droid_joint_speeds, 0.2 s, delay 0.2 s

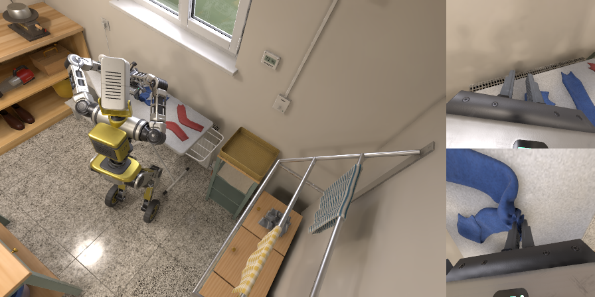R joints 124 -18 -123 73 -46 63 163, 412 132 917, 9 1 -100, -100 3 -9, 7. L joints -58 136 38 100 -50 -3 -25, 598 156 958, 70 -56 -45, -66 -74 -10, 24. Torso joints 330. Base. Camera -681 -676 2195, 60 6 -80, 33 -93 18

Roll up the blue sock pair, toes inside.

[0.16, 0.26, 0.12, 0.11, -0.01, 0.09, -0.26, 1.00, 0.00, 0.00, 0.00, 0.00, 0.00, 0.00, 0.00, 0.78, 0.000, 0.000, 0.000, 0.00]
